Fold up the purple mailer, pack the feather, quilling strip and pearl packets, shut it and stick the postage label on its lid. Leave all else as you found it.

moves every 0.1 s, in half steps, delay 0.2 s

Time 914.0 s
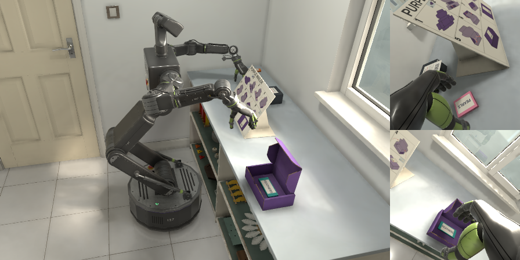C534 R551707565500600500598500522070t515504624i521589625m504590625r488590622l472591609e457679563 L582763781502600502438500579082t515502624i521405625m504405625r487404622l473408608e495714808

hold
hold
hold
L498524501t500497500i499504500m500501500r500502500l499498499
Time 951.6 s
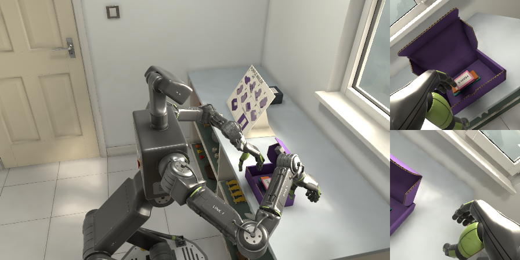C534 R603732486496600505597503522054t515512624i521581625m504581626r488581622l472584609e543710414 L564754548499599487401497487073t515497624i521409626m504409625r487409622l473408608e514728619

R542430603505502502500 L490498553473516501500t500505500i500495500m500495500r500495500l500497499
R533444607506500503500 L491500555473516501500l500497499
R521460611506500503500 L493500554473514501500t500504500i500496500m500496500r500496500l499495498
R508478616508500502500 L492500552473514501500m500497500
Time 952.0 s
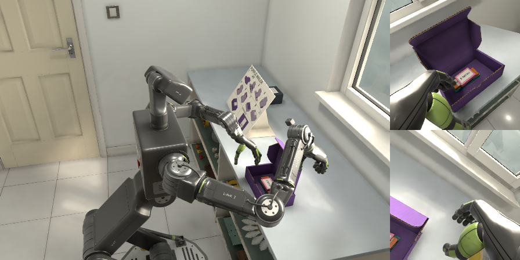C534 R613716508493599509597504522054t515512624i521581625m504581626r488581622l472584609e558704437 L561754559495595469400495501084t515503624i521404626m504404625r487403622l473404607e498729633

R497494617508500502500e515484592 L492500552472514499500t500504500i500496500m500495500r500496500l500496498
R488510620509502504500e508494591 L493500551475514500500t500503500
R480520624511502503500e502502592 L500502550475514500500t500504499i500496499m500496500r500495500l500497498e459490517
R478526628511500503500e497502595 L517504548477514499500
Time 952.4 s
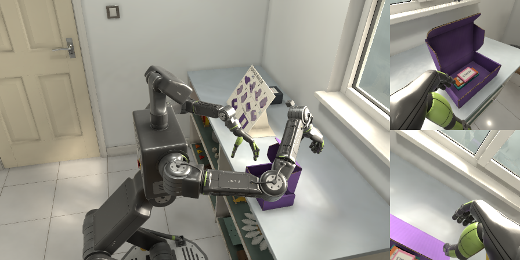C534 R615713535489598515597507522054t515512624i521581625m504581626r488581622l472584609e564699459 L560755570491587451401497513094t515508624i521398625m504399625r487399622l472399604e482728642

R477524617509500504500 L535508545481512499500
R485514569 L556514540486508499500m500499500
R494504519 L573520538489506501500t500501500m500498500r500499500l499496498
L593522534493506499500
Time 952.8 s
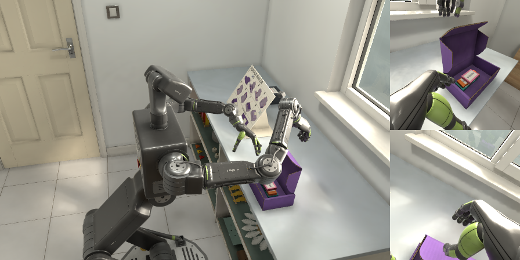C534 R610718562485597521597510523054t515512624i521581625m504581626r488581622l472584609e563699480 L565756581486578439403500523096t515510623i521397625m504396625r487395622l473400605e477727644

R499498494502500499500 L603526526495504498500m500499500
L575530500
L543532475
L528532462
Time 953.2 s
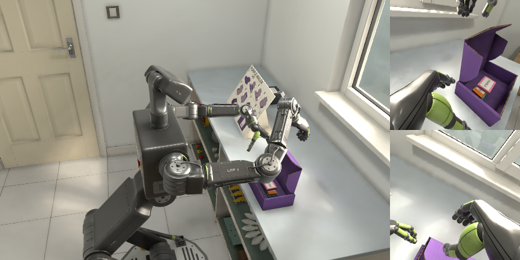C534 R611719562486597522597509522054t515512624i521581625m504581626r488581622l472584609e563700482 L585762587483573434404501526096t515511623i521397625m504394625r487394622l472396603e493733634

L524530460
L515518474
hold
hold
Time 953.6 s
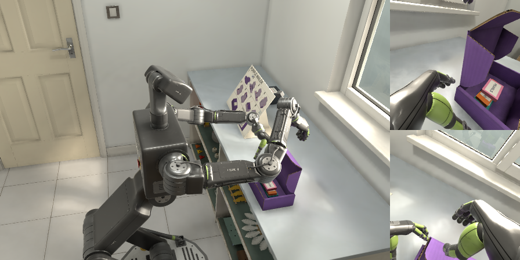C534 R610718563486597522597509522054t515512624i521581625m504581626r488581622l472584609e563700482 L592769580483574435404501527096t515511623i521397625m504394625r487394622l472396602e501736627

hold
hold
hold
L500498496
hold
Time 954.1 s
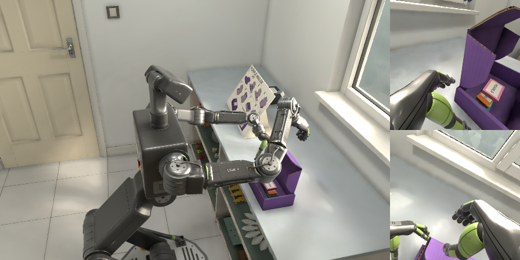C534 R610718563486597522597509522054t515512624i521581625m504581626r488581622l472584609e563700482 L592769580483574435403501526096t515511623i521397625m504394625r487394622l472396602e502736626

hold
hold
R486512494 L498506476
R470526491 L499514455501500502500
R458532486 L489514454
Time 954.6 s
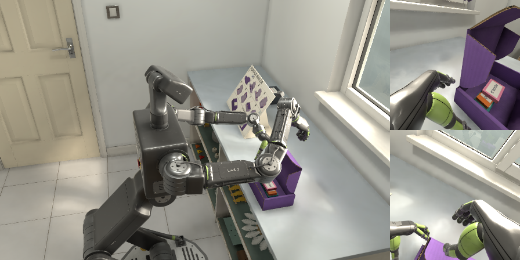C534 R610719562486597522597509522054t515512624i521581625m504581626r488581622l472584609e563700482 L592769579483574435403501526096t515511623i521397625m504394625r487394622l472396602e502736626

R451530485 L481508469e491504505
R442528486 L483504486
R437526484
R437530484 L496498497i500498499
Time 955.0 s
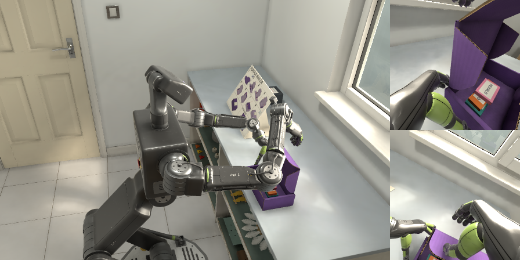C534 R602725560487597522597509522054t515512624i521581625m504581626r488581622l472584609e564706477 L591772571483574435403501526096t515511623i521397625m504394625r487394622l472396602e501738625

R440534485 Li500497499
R442540486501498502500
R447546486t500499500 Li500497499
R454550486501500497500e493530479
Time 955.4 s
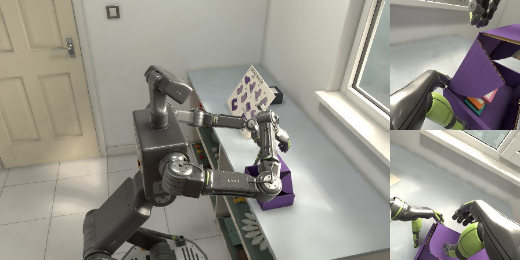C534 R589732558487597522597508522053t515513624i521581625m504581626r488581622l472584609e563713471 L590772571483574435403501526096t515511623i521398625m504394625r487394622l472396602e501738625

R462550489502500495500r499500500
R472546490502500487500m499499500
R482538492507500478500t500502500i500499500m499499500l500496500
R489528492507500471500t500508500i500497500m500498500l500494500
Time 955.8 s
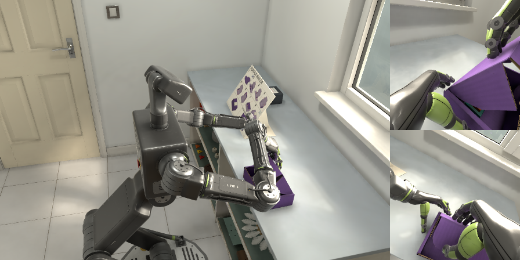C534 R579742555489597523597506523058t515509624i521581625m505582625r488582622l472584609e561720466 L590772571483574435403501526096t515511623i521395624m504394625r487394622l472396602e501738625

R494522494508500468500t500510500i500496500r500499500
R497518495509500470500
R498518496509500475500t499508500i500497500m500497500r501498500l500498500
R498518496507500476500t498507499i500496499m500496499l500498500
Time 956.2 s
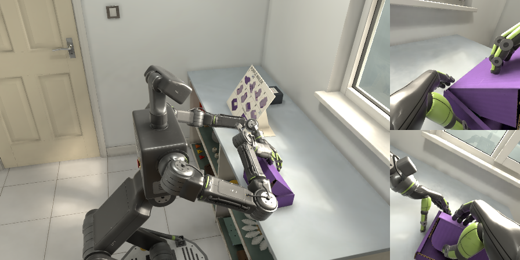C534 R577749554508596527596485523054t516511624i521579625m504581625r487582622l472579609e559726462 L590772571483574435403501526096t515511623i521395624m504394625r487394622l472396602e501738625

R499516498507500476500r500498500l500498500
R499514498507500478500t498506499m500496500r500498500l500498500e493514490
R499514498507500478500e493514488
R496518497508498477500t498506499i500497500m500497500l500498500e489520488
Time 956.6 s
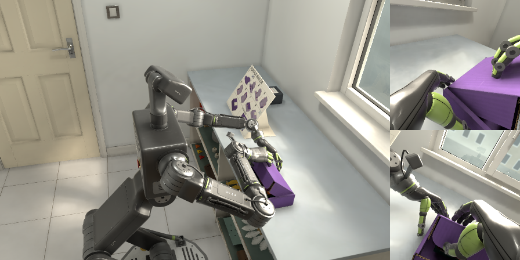C534 R576752554526591533592466521048t516515624i521576625m504579625r488581622l472576609e557731459 L590772571483574435403501526096t515511623i521395624m504394625r487394622l472396602e501738625

R494522497507498480500i500496500
R491526496t498506499m500497499
R491530496
R495522498
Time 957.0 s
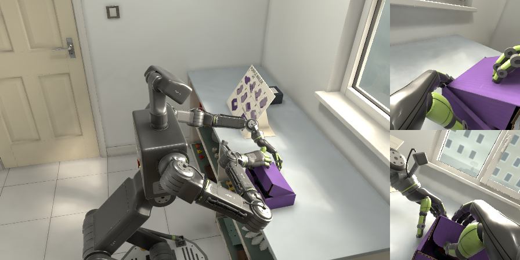C534 R576755554539584538585451520046t516516624i521575625m504578625r488579622l472575609e555735457 L590772571483574435403501526096t515511623i521395624m504394625r487394622l472396602e501738625

hold
R502502499t500507500i500499500m500496500r500499500
hold
hold
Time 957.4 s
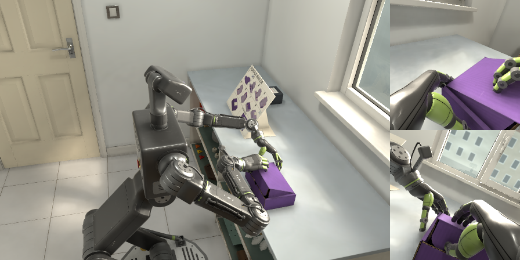C534 R574759553540583538584450519045t514516624i521574625m504578625r488579622l472574609e553737456 L590772571483574435403501526096t515511623i521394624m504394625r487394622l472396602e501738625

R499506498497500504500
R495510498496500509500
R495506498496502514500
R495500498495502516500t501506499m500496500
R495496498493500517500i500499500
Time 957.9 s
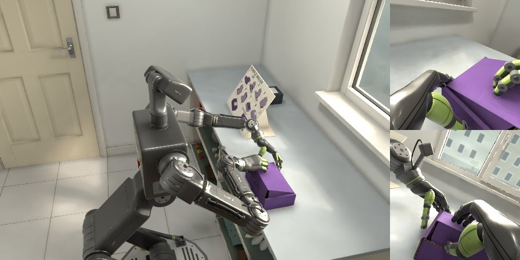C534 R573761553537585537586454520043t514518624i521573625m504579625r488579622l472574609e553737456 L590772571483574435403501526096t515511623i521394624m504394625r487394622l472396602e501738625

R495494498493500517500m500496499e510482506
R495496498494500519500t501500500i500501500m500497499l500501500
R494496497493500517500t500494501i500505501m500501500r500502500l500506500
R491500496492502511500t500491501i500508500m500503500l500509500
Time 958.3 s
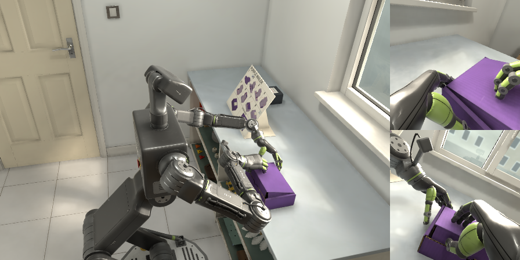C534 R572760553526591533592466521038t515523623i521572625m504578625r488579622l472574609e555735458 L590772571483574435403501526096t515511623i521394624m504394625r487394622l472396602e501738625

R489502497490504503500t500491501i500507500r500503500l500508500
R485514497486504494500t500494500i500505500m499502500r500503500l500505500
R484524495484506488500m499501500
R486530496489504492500
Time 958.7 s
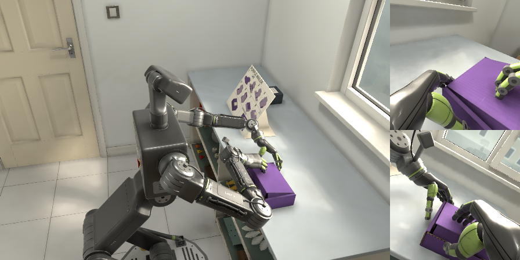C534 R570761552521594526594473522053t515514625i521581625m505583625r488582622l472583609e555734460 L590772571483574435403501526096t515511623i521394624m504394625r487394622l472396602e501738625

R491530496494502501500
R495518496m500497500
R498506496499500503500m500496500
hold
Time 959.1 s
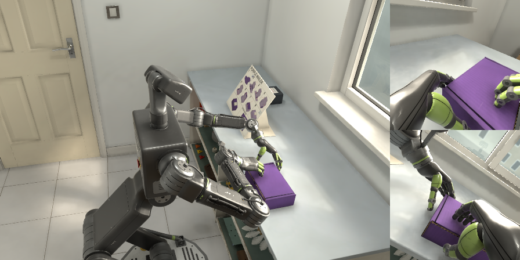C534 R568767551525595518593472522057t515512624i521582625m504585625r488583622l472585609e554736464 L590772571483574435403501526096t515511623i521394624m504394625r487394622l472396602e501738625

Rm500496500
Rm500496499 L499498498
hold
Rm500496500
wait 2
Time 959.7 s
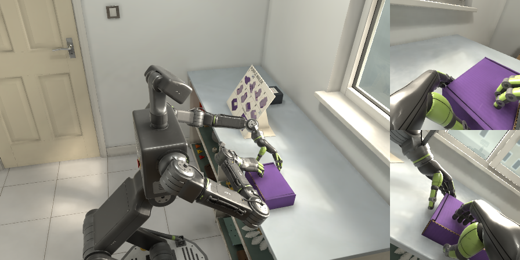C534 R568768551524595518594472522055t515512624i521582625m504582625r488583622l472585609e554737464 L590772571483574435403501526096t515511623i521394624m504394625r487394622l472396602e501738625

R499504498m500498500
R499508498
R497508499m500499500
hold
hold
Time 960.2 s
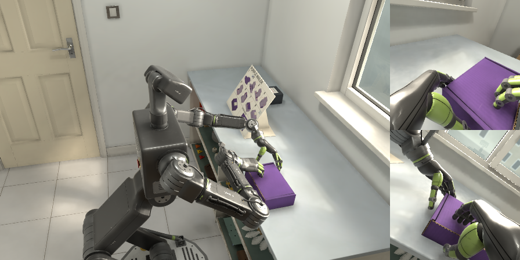C534 R568768551525595519593472522055t515512624i521582625m504582625r488583622l472585609e554737464 L590772571483574435403501526096t515511623i521394624m504394625r487394622l472396602e501738625

R503482489e509484491 L496476527500498500500
R508458477e515472481 L491452555502496499500
R518440461m500501500e514466463 L478438569
R522440445499498503500e511462444 L465438566502498495500t500497501i500504501m500504500r500504500l500502501
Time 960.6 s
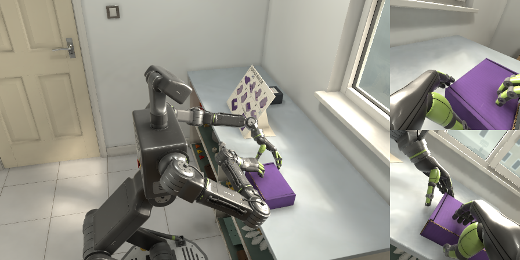C534 R569765550524595518594472522055t515512624i521582625m504581625r488583622l472585609e555736463 L590769575484574435403501525096t515511623i521394624m504394625r487394622l472396602e500737626

R529448428496494505500e505460420 L457448564504498486500t500491502m500503500
R535460413494492506500t500501500r500496500l500497500e494458401 L451466561507496483500t500497501i500505501m500504500l500502501
R536474403494490506500t501508500i500496500m500498500e480458386 L448478555510494476500t500497501m500501500r500504500l500504502
R535484397492486507500t500505500i500495500m500496500r500496500l500496500e464456378 L446486552510494472500t500487502i500508501m500504500r500506500l500505503
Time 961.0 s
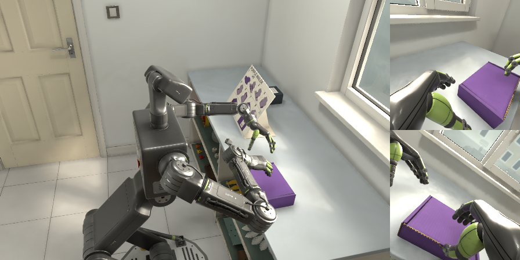C534 R574754537521596517593475525056t515512624i521582625m504582625r488583622l472585609e557728451 L582758590491577437403507523093t515506625i521399625m504397625r487398622l472398604e491731636

R534488395492486507500t501509500i500495500m500497500 L445488550512494471500t500497500i500504500m500505500r500503500l500499500
R533490393493486508500t501519496i500490498m500494499r500497500l500497500 L443490551512494471500t500495499i500503500m500510500r500504500l500506503
R535490392491486509500t500502500i500497500m500499500 L444492553512494471500t500498498i500502499m500505500r500504500l500503501
R536490394491486509500t500507499i500494500m500496500r500496500l500496500 L446492552512492471500t500496499i500508499m500505500r500509500l500508503
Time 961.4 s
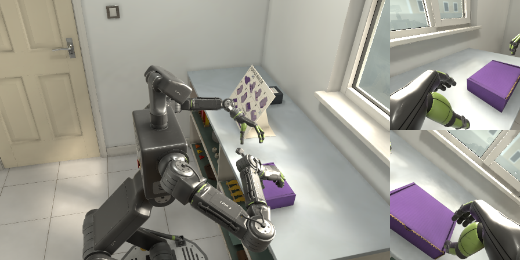C534 R581751514515598513591481536043t516520624i521577625m504579625r488579622l472580609e550718426 L571755602511582444405526519080t515499626i521405626m504403625r487402622l472400605e472729645

R534490395490486507500t499492502i500501501 L446492552510492472500i500503499m500505500r500504500l500505502
R534490395492488507500t499496501i500499500m500496500r500496500l500496500 L445492550510494472500t500496500i500505500m500511500r500508500l500506501
R529492410492490507500l500498500 L453494543509496475500t500496500i500506500m500505500r500504500e436462503
R524494426494490506500t500499500 L463496536507496480500t500496500m500505500r500504500l500503500e450470500
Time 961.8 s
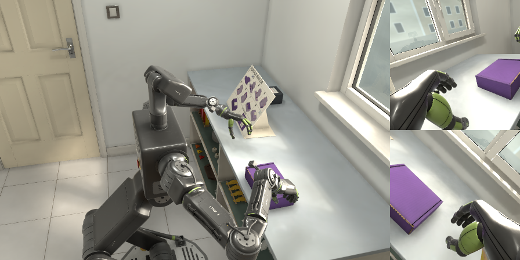C534 R589749491508599508588489546033t515524624i521572625m504574625r488574622l472576609e535709407 L560753615532582452412545517070t515495625i521411625m504411625r487410622l473411609e451722648

R521494434494490506500t500501500i500498500m500497500r500498500l500498500 L467496531508496482500t500496500i500505500m500505500r500504500l500504500e456488494
R522494431494490506500t501505499m500499500 L465498532507496480500t500496500i500505500r500505500e450516484
R524494426494490506500t500501500m500499500 L461496537507496478500t500496500i500505500m500504500r500505500l500503500e445548470
R523494429494492506500t500505499i500498500m500499500 L456494540508496477500t500491500i500505500m500505500r500505500l500503500e442572456
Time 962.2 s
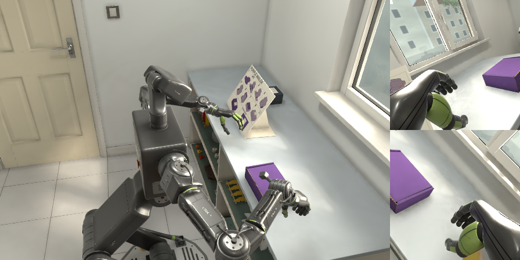C534 R594747474503600504584496553033t515523624i521571625m504571625r488571622l473574609e526704400 L552752623547578459420557518057t515490625i521418625m504419625r487416622l473417610e439716648

R511496458t500499500i500499500m500501500 L452494546512494475500t500496500i500505500m500505500r500505500l500503500e445590441
R502498487i500501500m500499500 L448496551513492473500t500491500i500505500m500505500r500505500l500508500
Ri500501500 L444498553512492471500t500496500i500505500m500505500r500506500l500503500
L450498547509494475500t500496500i500504500m500505500r500506500l500503500
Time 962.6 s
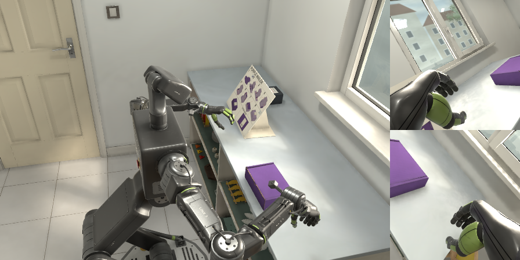C534 R597747462500600501582500557029t515526624i521569625m504571625r488571622l473573609e523703397 L543751633563570467431570519044t515483625i521425625m504425625r487423622l473421610e426731639

L471498527506498486500t500496499i500502500m500501500l500503500
R500500500500498500500 L493500508t501486497i500506499m500503499
Lt499500500i500499500m500501500
Lt500494499i500504499m500503499
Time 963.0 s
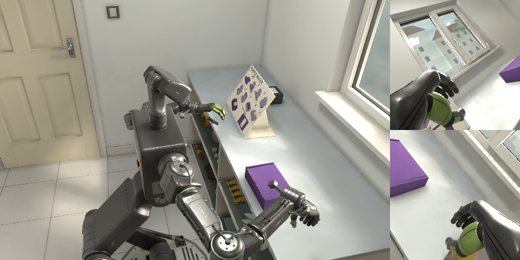C534 R597746462500600501582500557031t515524624i521570625m504570625r488571622l473573609e523703397 L535750641574562474442579521033t515477624i521429625m504429625r487429622l473427610e420744627

R500498500 Lt499505501i500499500m500499500
Li500499501
R501498502 L502500499m500499501
hold
hold
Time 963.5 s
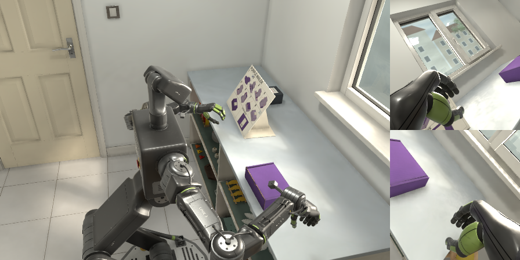C534 R597747462500600501582500558031t515524624i521570625m504570625r488571622l473573609e523703397 L535750641574562473442578521029t515475624i521431625m504430625r487429622l473428610e421744627

hold
R500500500 B500501500
B501507498
B503518496
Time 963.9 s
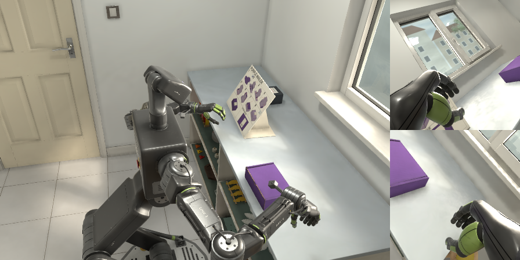C534 R598747462500600501582500558031t515524624i521570625m504570625r488571622l473573609e523703397 L535750641574562473442578521031t515476624i521430626m504430625r487429622l473428610e421744627

L499502507 B505530493
B507540491
B508549489
B509555487
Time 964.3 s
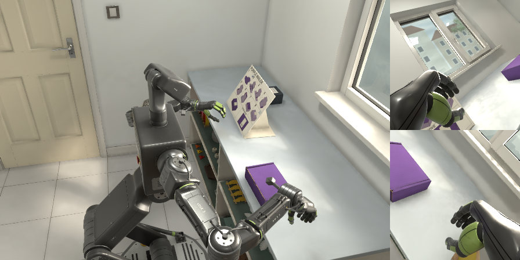C534 R596747469500600501583500556031t515524624i521570625m504570625r488571622l473573609e521703404 L536750649573562472442578522031t515476624i521430626m504430625r487429622l473428610e422744635

B510558486
B511558486
B510557487
B509553488
